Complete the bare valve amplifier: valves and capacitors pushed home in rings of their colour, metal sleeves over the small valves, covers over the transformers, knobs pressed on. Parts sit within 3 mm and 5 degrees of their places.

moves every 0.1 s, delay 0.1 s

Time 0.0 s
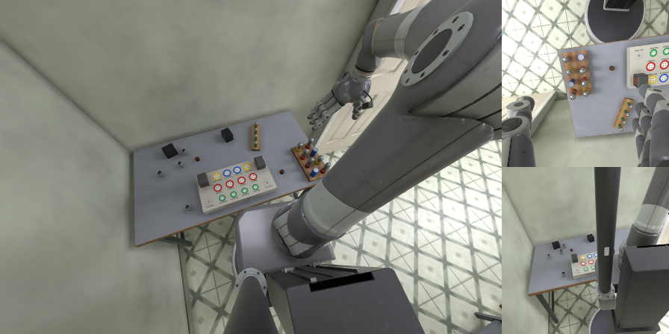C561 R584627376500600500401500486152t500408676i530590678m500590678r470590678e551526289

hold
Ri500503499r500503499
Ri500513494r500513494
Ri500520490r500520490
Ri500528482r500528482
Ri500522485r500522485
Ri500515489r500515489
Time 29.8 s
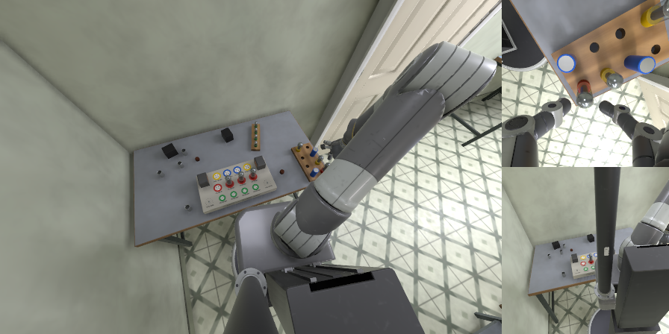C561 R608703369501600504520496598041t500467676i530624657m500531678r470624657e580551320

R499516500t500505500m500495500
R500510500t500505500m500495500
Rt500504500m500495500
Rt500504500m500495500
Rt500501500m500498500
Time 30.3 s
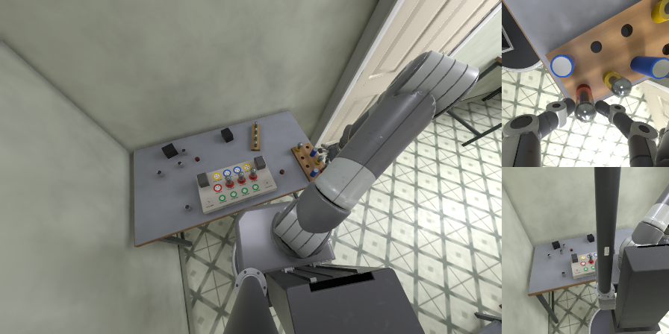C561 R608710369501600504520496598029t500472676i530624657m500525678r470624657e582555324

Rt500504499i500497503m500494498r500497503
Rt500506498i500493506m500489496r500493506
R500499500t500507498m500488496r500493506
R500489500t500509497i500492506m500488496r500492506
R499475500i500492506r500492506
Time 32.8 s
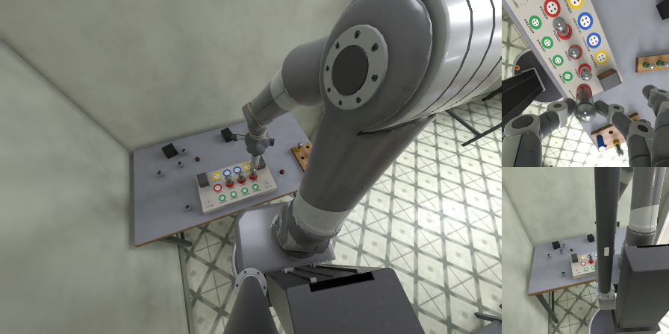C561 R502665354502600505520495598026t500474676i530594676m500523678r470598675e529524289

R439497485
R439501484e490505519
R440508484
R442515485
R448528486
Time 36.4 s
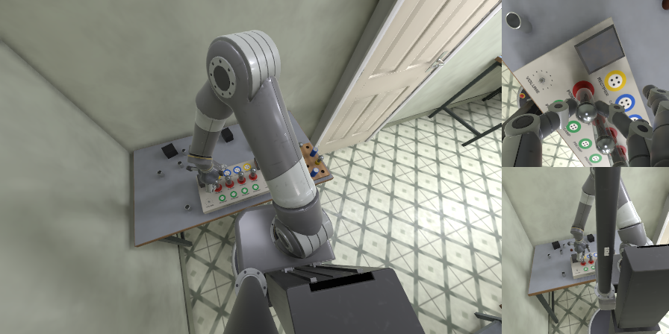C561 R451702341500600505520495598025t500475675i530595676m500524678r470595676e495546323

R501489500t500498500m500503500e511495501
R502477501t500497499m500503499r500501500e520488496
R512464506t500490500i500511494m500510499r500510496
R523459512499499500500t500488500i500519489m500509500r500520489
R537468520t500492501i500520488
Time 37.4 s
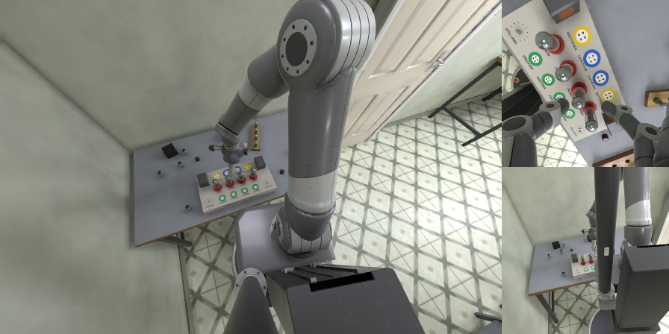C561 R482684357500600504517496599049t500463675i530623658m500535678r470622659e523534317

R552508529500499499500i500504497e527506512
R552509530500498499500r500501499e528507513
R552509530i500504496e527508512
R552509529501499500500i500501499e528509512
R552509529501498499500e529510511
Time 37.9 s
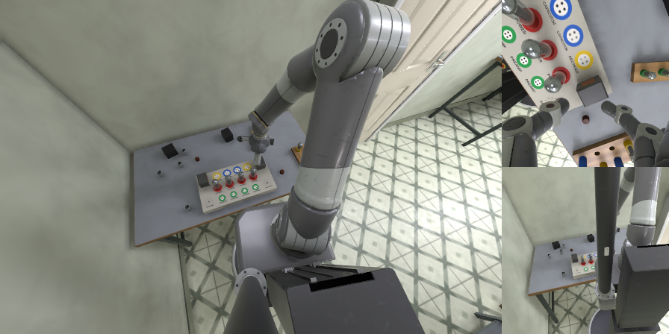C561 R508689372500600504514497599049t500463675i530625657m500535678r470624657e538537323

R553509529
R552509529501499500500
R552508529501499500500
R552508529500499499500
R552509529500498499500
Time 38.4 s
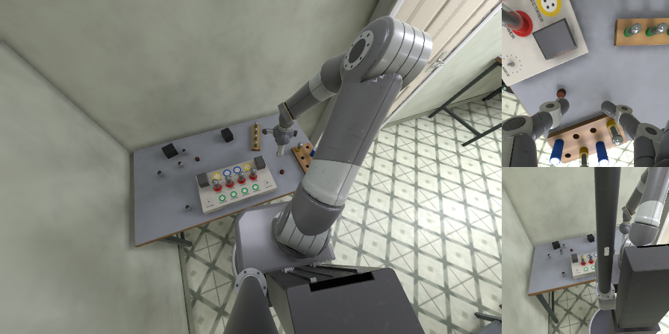C561 R541694389500600504511496599049t500463675i530625657m500535678r470624657e556545329

R552510529
R552511529501499500500
R548511527501499500500e528524508
R543511525501499499500e525524507
R531512518501499499500e516519507
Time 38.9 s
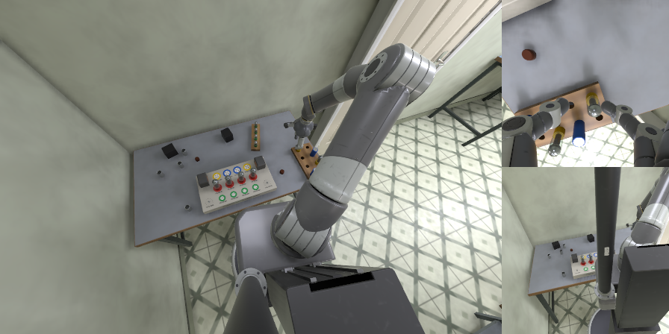C561 R569700404500600504508496600049t500463675i530625657m500535678r470624657e572558334

R518512510
R508507504
hold
hold
hold
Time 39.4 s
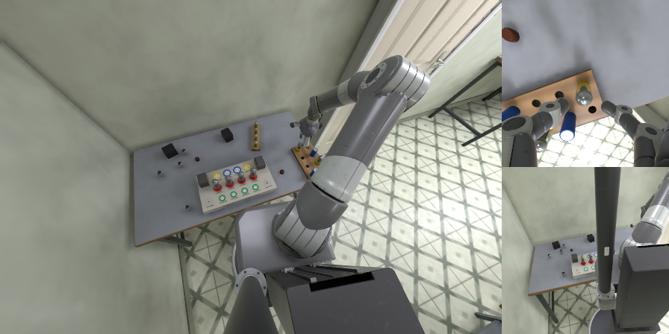C561 R576704408500600504507496600049t500463675i530625657m500535678r470624657e577564337

R499508500t500503500m500496500
R499517500t500504500m500495500
R500521500t500504500
R500520500t500504500m500495500
R500515500t500504500m500495500
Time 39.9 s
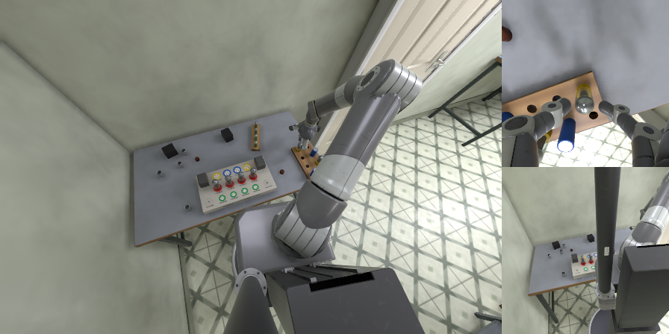C561 R576711408500600504507496600041t500466675i530625657m500531678r470624657e578568339

R499509500t500504500
R500504500t500504500m500495500
Rt500504500m500496500
Rt500504500m500496500
Rt500504500m500495500
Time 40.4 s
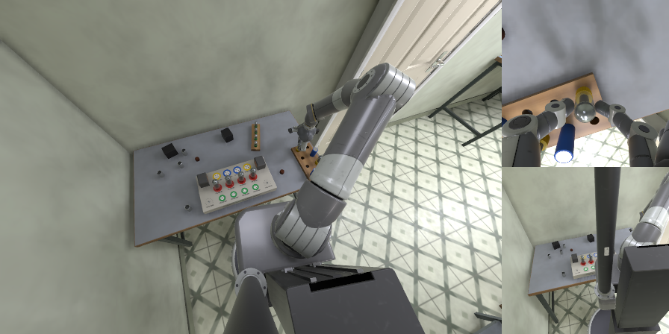C561 R576715409500600505507495600029t500472676i530625657m500524678r470624657e578571341

Rt500501500i500499501m500496499r500499501
R500498500t500504499i500494505m500492497r500496504
R500488500t500506498i500493506m500489496r500493506
R497475499i500493506r500492506
R485464493t500508498i500492506m500489497r500492506
R471459487i500492506r500492506
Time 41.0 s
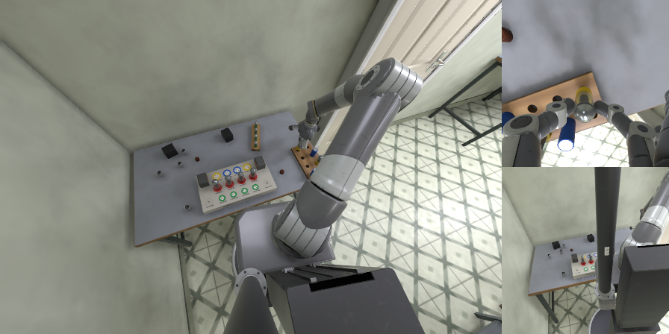C561 R575707408500600505507495600027t500472676i530618663m500523678r470617663e577567339

R459462483i500492506r500492505e480466481
R452470479i500492505r500492505
R449477477i500492505r500492505
R446481477r500492505
R445483477i500493504r500492505
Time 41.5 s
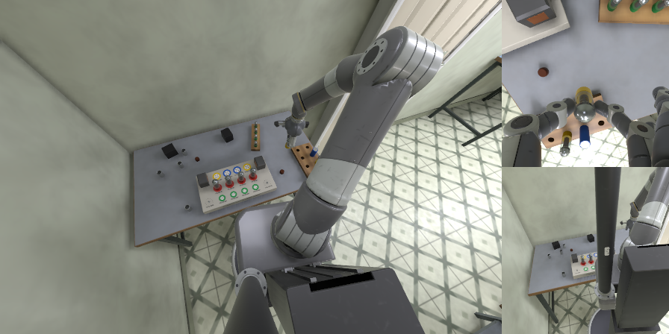C561 R550690398501600505507495600027t500473676i530606671m500523678r470606670e564549329

R446485476r500491504
R446487476
R445488476i500497501r500495502e476488490
R444491477
R445495476i500497501
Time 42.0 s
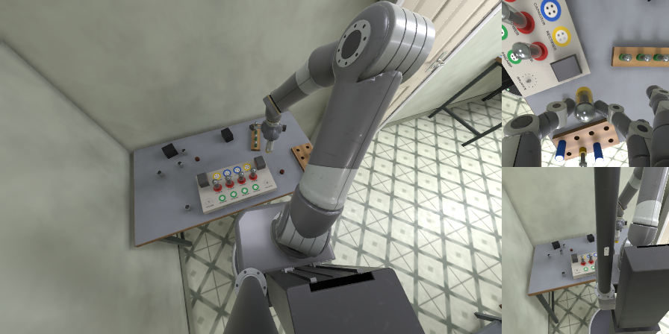C561 R520682385501600505507495600027t500473676i530599675m500523678r470595676e548539323

R446504476i500496501
R449515478500499501500
R463531484
R478541491
R491537496
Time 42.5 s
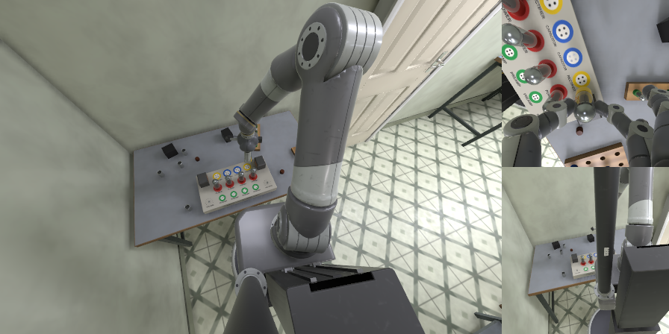C561 R495689375501600505507495600027t500473676i530594676m500523678r470595676e533540327

R498526499e492515518
R500513500
hold
R500499500500500500500
R501499500
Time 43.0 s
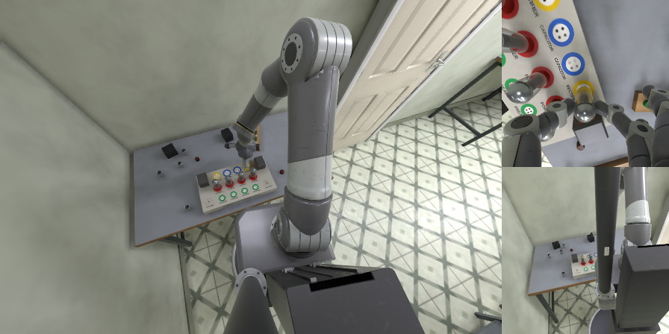C561 R493701373500600505507495600027t500473676i530594676m500523678r470595676e527547335

hold
hold
hold
R500501500t500515495i500505498m500477491r500505498
R500503500t500525490i500506498m500463482r500506498
R500504501t500531486i500503499m500455475r500503499
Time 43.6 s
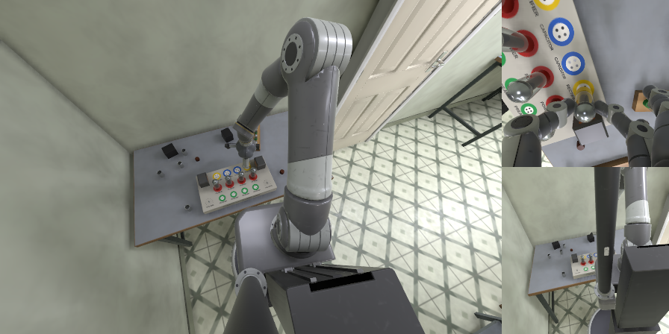C561 R493702373500600505507495600026t500473676i530596675m500522678r470597675e528547336

R500505500i500499501r500498501
R500505499t500531486i500496502m500455474r500497501
R500505500t500526489i500495502m500461480r500496502
R500505500t500520492i500493503m500468485r500493503
R500505500t500515495i500493503m500476490r500493503
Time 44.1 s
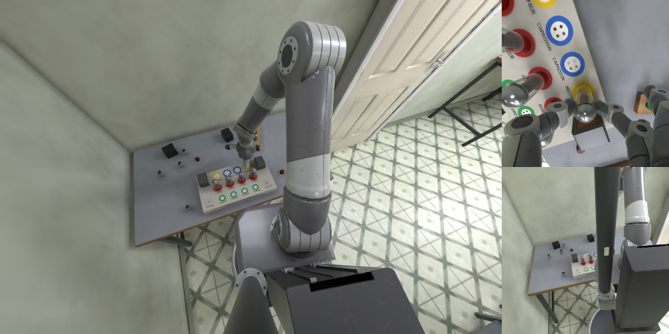C561 R493704374500600504507496600024t500474675i530595676m500522678r470596676e526548337

R500506500i500497501m500475490r500496501
R500508500t500519493i500501500m500470487r500500499
R500509500t500522492i500503499m500466484r500503499
R501509500t500525490m500461481
R501510500t500527489m500457478
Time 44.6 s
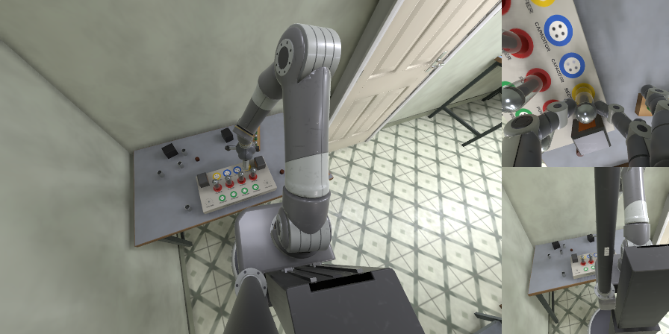C561 R492706374500600505507495600025t500474675i530593677m500522678r470593677e525550339

Rt500530487i500501499m500454474
hold
hold
R500504500t500523491m500464483
R500502500t500508498m500487496
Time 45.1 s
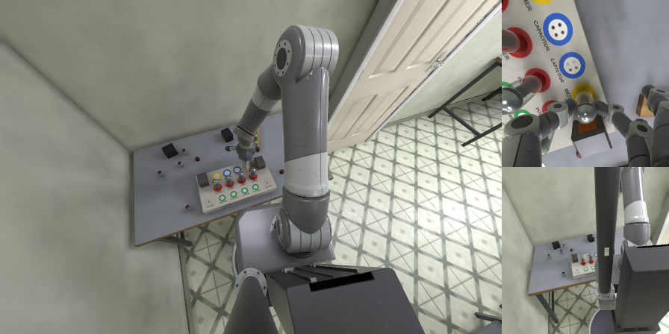C561 R493707374500600505507495600024t500475675i530594676m500522677r470594677e524550340

R500501500t500499500i500499500m500501500
R500499500t500498500m500502500
R500489500t500497500m500502500
R501476500t500496500m500503500
R507461500500501500500t500489500i500516492m500510500r500515492
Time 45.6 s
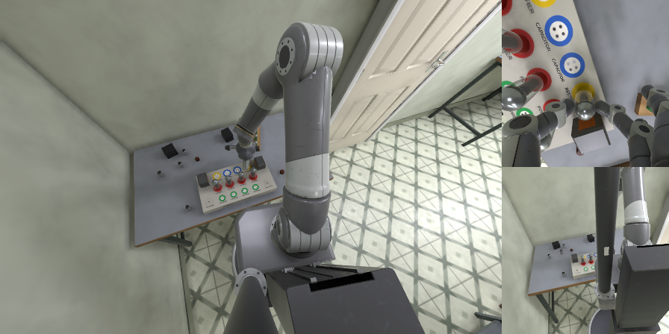C561 R493705373500600505507495600030t500472675i530593677m500525678r470594677e526549337

R516454502499503500500i500519490r500520488
R534465504499507500500t500494500i500523487r500521487
R551483505499511500500i500518488r500516489e530489482
R559497506499512500500t500500501i500513490r500511492e530496490
R560503507500512500500i500508494r500508493e526500495
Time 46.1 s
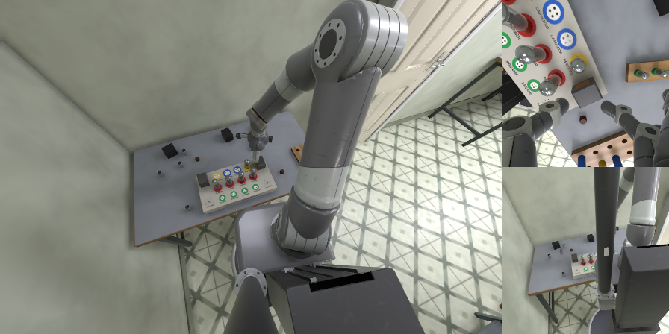C561 R510687375501600505519495598049t500462675i530619662m500535678r470618663e538538324

R560507506500512500500r500505496
R559509505500513500500i500502498
R559509506500513500500r500502499
R560509506500512499500
R559509506500512499500
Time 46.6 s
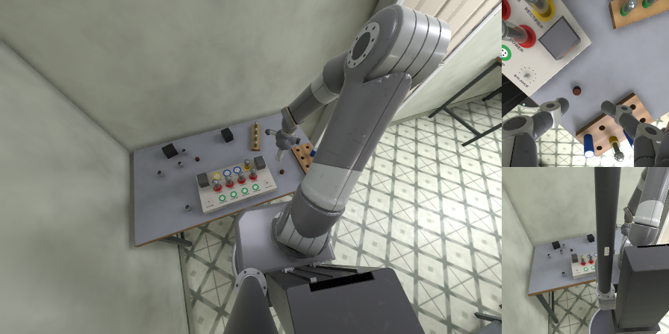C561 R543691378501600504542496591049t500462676i530624657m500535678r470625657e553539322

R559509506500512499500
R560509506500512499500e529512500
R559509506500512500500
R559509506501512500500
R558509506501512499500
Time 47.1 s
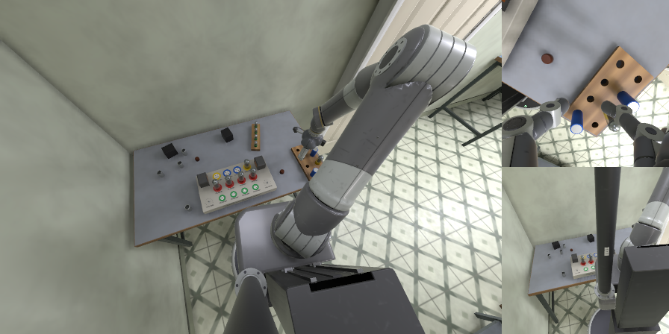C561 R577696381502600503562496579049t500462676i530624657m500535678r470625657e568546322

R555510506500511499500
R550511505500510499500
R534512504501507499500
R518512502501504499500
R507508501
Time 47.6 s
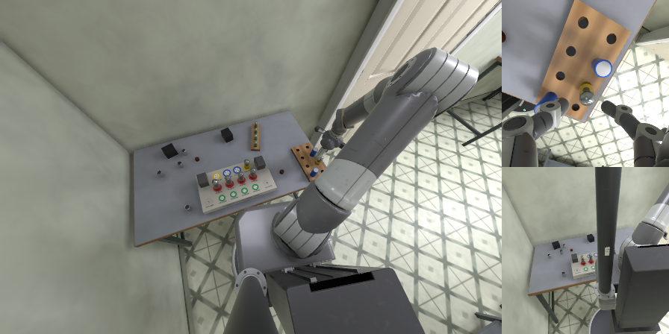C561 R602703383503600503575496566049t500462676i530624657m500535678r470625657e581555324

hold
hold
hold
hold
R500508500t500505500m500496500
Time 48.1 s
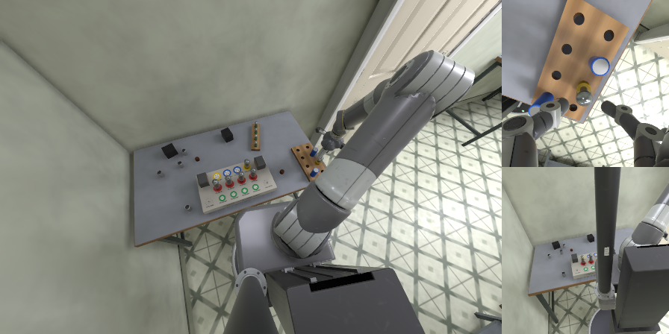C561 R603704384504600503575495566049t500462676i530624657m500535678r470625657e582556325

R500517500m500495500
R500521500t500506500
R500520500t500506500m500495500
R499515500500500500500t500506500m500495500
R499509500t500506500m500495500
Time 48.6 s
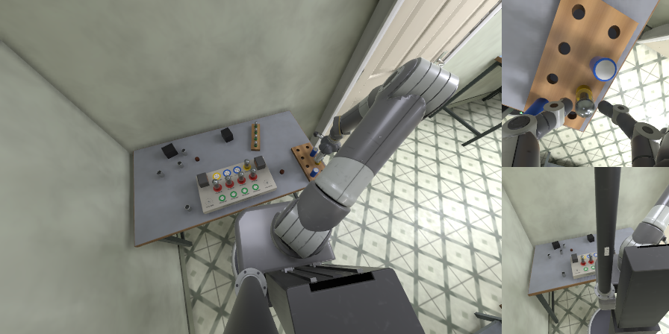C561 R603713384503600503575495566037t500469676i530624657m500529678r470625657e584561329

R500504500t500506500m500495500
Rt500506500m500495500e504501498
Rt500501500m500499500
Rt500503498i500499502m500495498r500499501
Rt500506497i500495504m500490496r500496504
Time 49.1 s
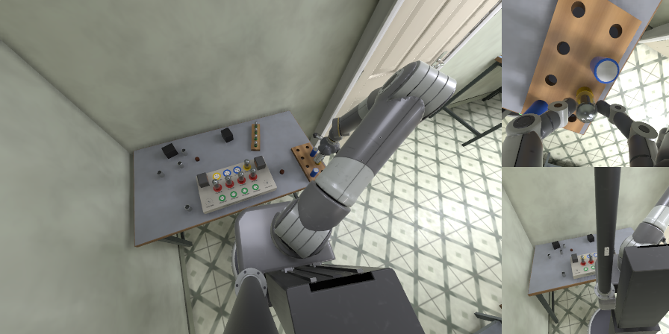C561 R603715384504600503575495566028t500474677i530624657m500526679r470625657e585563330

R499498500t500508497i500493506m500488496r500491507
R499487500i500492506r500491507
R497475499i500492506r500492506
R483464497500495500500i500492506r500492506
R468459494500490500500i500492505r500492505
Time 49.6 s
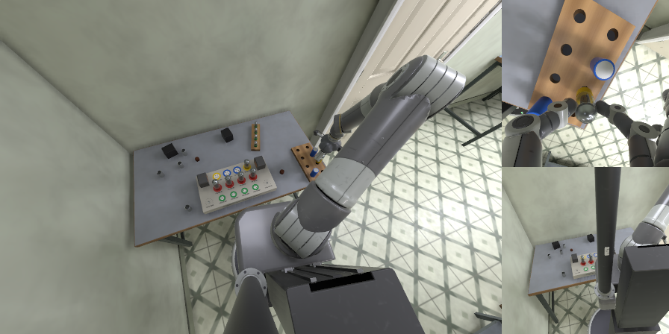C561 R601708383503600503575495566027t500474676i530615665m500525678r470614665e583559327

R454464492500487500500i500492505r500492505
R446472490499485500500i500492505r500492505
R442479490499483500500i500492505r500492505
R441483490499482501500i500492505r500492504e477482489
R440486489499482501500i500491504r500495502e479486491
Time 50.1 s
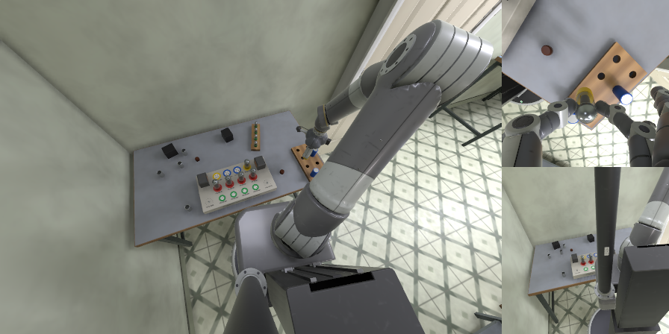C561 R574691379503600505553494585027t500474676i530603672m500525678r470602673e568543318

R440488489499482501500e477487493
R439489490499482501500i500495502r500496501e477489494
R439489490499483500500e478490494
R439488489500483500500
R440488489500482501500
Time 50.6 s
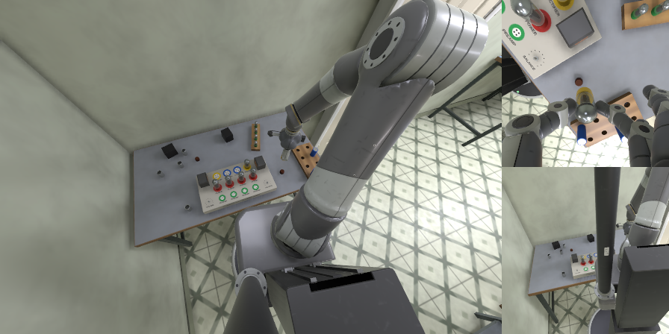C561 R540684373502600505521495598027t500474676i530595676m500525678r470595676e555535314

R440489489499482501500
R440489490499483501500
R440488490500483501500
R439488490500482501500e485499502
R440488490499482501500e486501506
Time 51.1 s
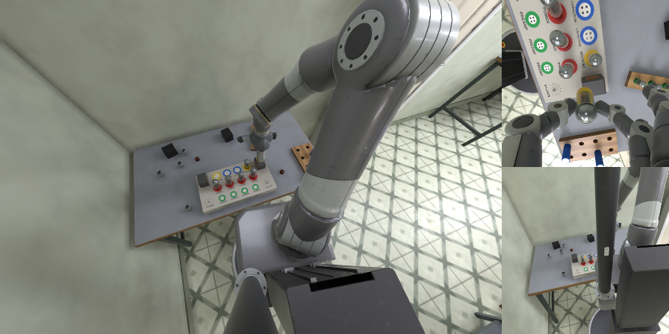C561 R506677368500600505487495599027t500474676i530594676m500525678r470594676e542532312

R441489490499483500500e485502508
R440491490500482500500
R439494489500482501500
R439500489500482501500
R441508490500483501500
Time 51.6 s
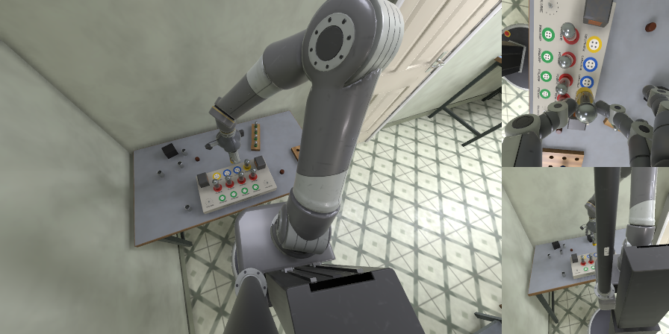C561 R472672362498600504454495588027t500474676i530594676m500525678r470594676e532534317

R447523491500485501500
R457537493500487501500
R473547496500492501500e472531533
R488550498500497501500e476529528
R497541499501499501500e482522518
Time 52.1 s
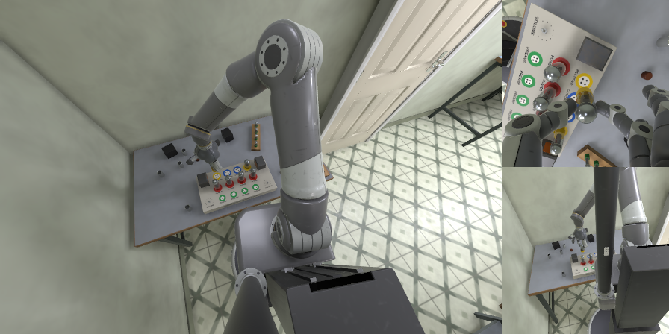C561 R449691359498600503435497576027t500474675i530594676m500525678r470594676e516547334

R501527500e488514510
R502513500e495506504
Re499501500
R501500500
hold
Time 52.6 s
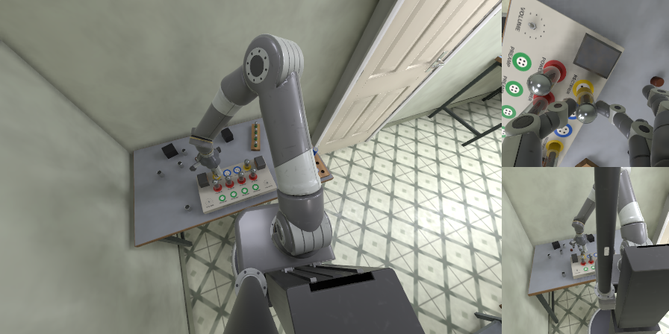C561 R449701358497600504434495575027t500474675i530594676m500525678r470594676e510555340

Rt500510497i500503499m500484495r500503499
R501500499t500520493i500506497m500470488r500506498
R501501498t500530487i500505498m500456477r500505498
R500503499t500531486i500501500m500456476r500501500
R500505500i500498501m500455475r500497501
R500505500i500496502r500496502
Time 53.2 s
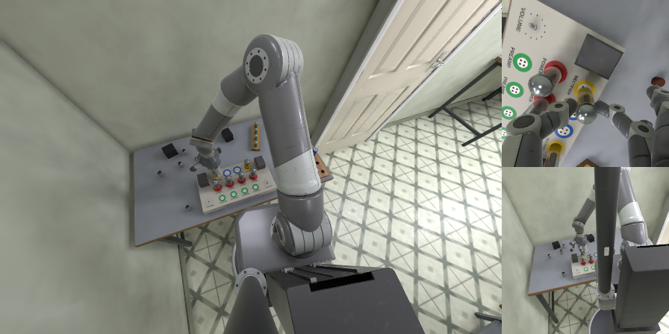C561 R449702358497600504434495575024t500476675i530600674m500524677r470599674e509555340

R500505500
R500505500
R500506500
R500505500
R501506500
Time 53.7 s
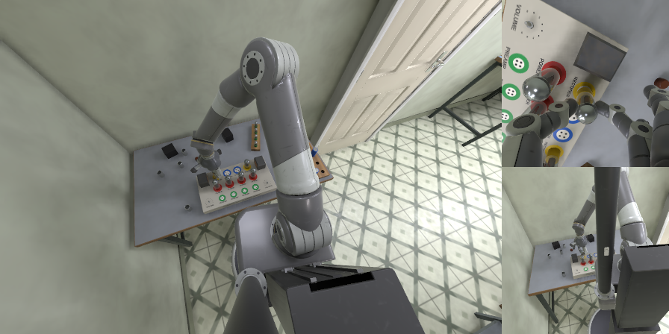C561 R449705358497600504434495575024t500476675i530596676m500524677r470596676e508556341

R501508500
R500508500
R501509500
R501510500
hold
